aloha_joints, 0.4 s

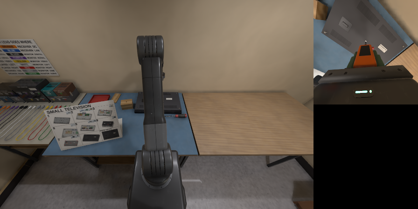R joints -5 48 63 0 69 -39, 671 -12 218, 0 0 -100, 69 -72 0, 42. Torso joints 513. Base. Head 0 45. Camera -86 0 757, 71 0 -71, 0 -100 0
[-0.088, 0.841, 1.093, -0.003, 1.210, -0.677, 0.38, 0.513, 0.000, 0.000, 0.000, 0.001, 0.785]

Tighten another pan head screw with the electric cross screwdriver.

[-0.087, 0.854, 1.102, -0.003, 1.187, -0.678, 0.29, 0.513, 0.000, 0.000, 0.000, 0.001, 0.785]
